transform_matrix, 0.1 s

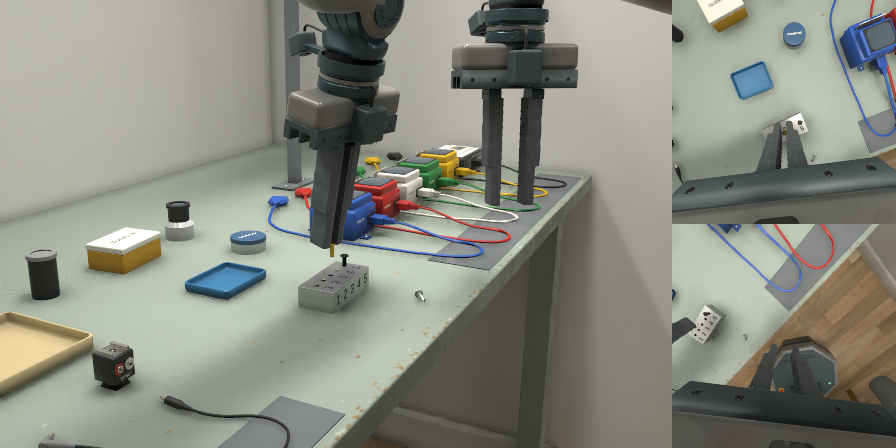R 550 38 835, -9 4 -100, -34 -94 -1, 27. L 627 231 794, 19 6 -98, 37 -93 2, 9. Camera -101 579 1041, 86 -42 -28, -44 -90 0
right matrix: 0.936 -0.340 -0.089 0.550 -0.338 -0.940 0.041 0.038 -0.098 -0.008 -0.995 0.835; gripper: 0.027
left matrix: 0.909 0.370 0.192 0.627 0.366 -0.929 0.056 0.231 0.199 0.020 -0.980 0.794; gripper: 0.009

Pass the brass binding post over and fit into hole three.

right matrix: 0.974 -0.227 -0.008 0.549 -0.227 -0.974 0.000 0.029 -0.008 0.002 -1.000 0.838
left matrix: 0.909 0.369 0.195 0.627 0.365 -0.929 0.060 0.232 0.203 0.017 -0.979 0.791; gripper: 0.000
